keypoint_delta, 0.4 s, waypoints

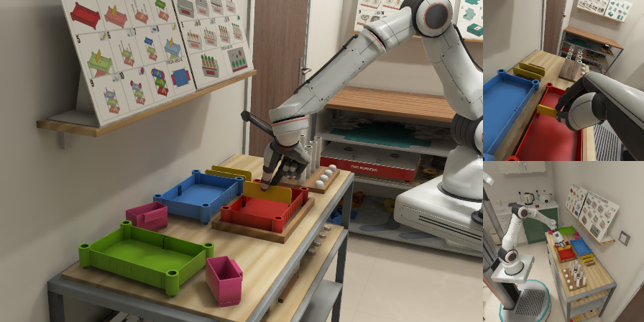R 92 554 1482, -30 94 17, 46 -2 89, 0, tips 21 57 176, 34 77 178, 9 79 177, -14 60 80, -31 60 73. Base. Camera 667, 1 31 95, 100 -3 0

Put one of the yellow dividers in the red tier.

R500507501t501508497i499494498m500497499r500500500l501500500 B500500500
